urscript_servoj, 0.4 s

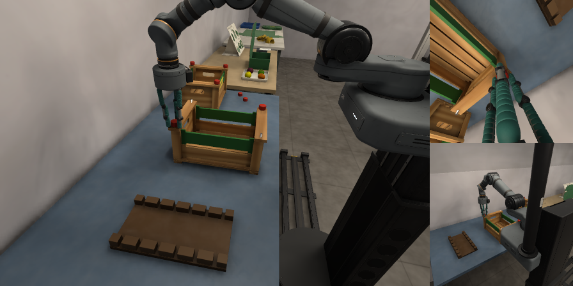R joints -5 4 60 67 -19 65 164, 684 19 960, -2 -2 -100, -1 100 -2, 33. Torso joints 873. Base. Camera 397 684 1361, 17 -81 -56, -97 -22 3
servoj([-0.0935, 0.0726, 1.0413, 1.1608, -0.3314, 1.1270, 2.8627])
rq_move(188)
set_torso([0.873])
set_base([0.000, 0.000, 0.0000])

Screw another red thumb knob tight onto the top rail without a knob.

servoj([-0.0760, 0.0426, 1.0431, 1.1579, -0.3460, 1.1285, 2.7004])
rq_move(176)
